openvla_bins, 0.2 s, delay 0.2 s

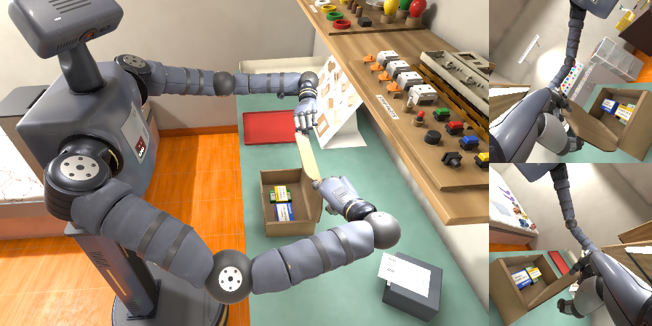R 208 93 803, 1 21 98, -49 -85 19, 32, tips 15 14 125, 15 80 126, 6 44 74, -10 40 66, -22 39 59. L 198 -81 990, 15 99 8, 43 -14 89, 33, tips 15 -14 124, 15 -79 125, 6 -44 74, -10 -40 66, -22 -39 60. Base. Camera 1664, -4 -73 -68

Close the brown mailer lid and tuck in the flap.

128 129 128 126 130 153 86 128 128 128 128 128 128 128 128 128 128 128 128 128 128 128 127 128 129 132 101 137 86 128 128 128 128 128 128 128 128 128 128 128 128 128 128 128 128 128 128
